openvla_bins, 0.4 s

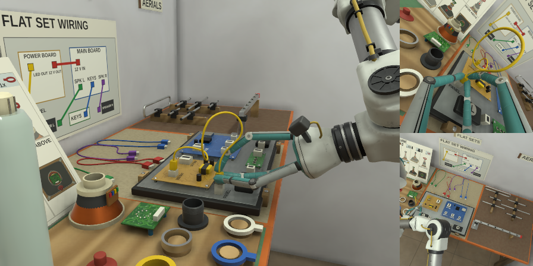R 42 75 585, -84 28 46, 29 -49 82, 7, tips 0 -11 202, 8 4 201, -6 6 201. Base. Camera 1042, 1 -96 -29

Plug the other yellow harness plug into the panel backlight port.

128 128 128 128 128 128 0 128 127 126 130 132 129 127 132 128 128 128 128
